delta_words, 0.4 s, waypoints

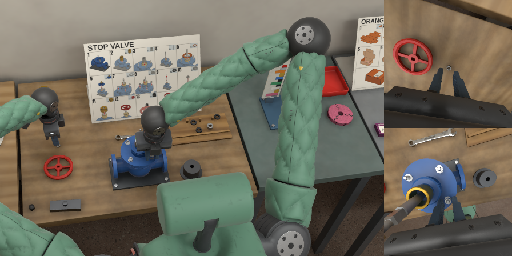R 12 1510 1045, -1 100 7, 98 0 19, 20. L -328 1605 1161, 7 100 2, -24 0 97, 25. Base. Camera 2437, 8 79 61, 100 -10 0

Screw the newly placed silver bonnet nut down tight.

R right 3 down 1 away 2 ccw 50 L away 1 B500500500
